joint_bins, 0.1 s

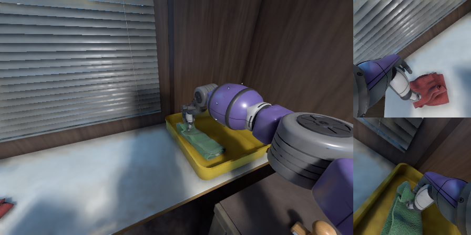R joints 123 -2 -93 37 87 -51 8, 718 71 881, 0 0 -100, 84 54 0, 7, tips 15 32 124, 15 64 126, 7 43 72, -10 41 65. L joints 149 136 -85 128 74 -85 23, 237 545 947, 0 0 -100, -82 -57 0, 42, tips 15 -8 124, 15 -86 125, 6 -44 74, -10 -41 66. Torso joints 324. Base. Head 12 30. Camera 203 18 1230, 85 17 -50, 20 -98 0

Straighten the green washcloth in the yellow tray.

128 129 128 129 128 128 128 15 128 128 128 128 128 128 128 128 128 128 128 128 128 128 128 128 128 128 128 110 128 128 128 128 128 128 128 128 128 128 128 128 128 128 128 128 128 128
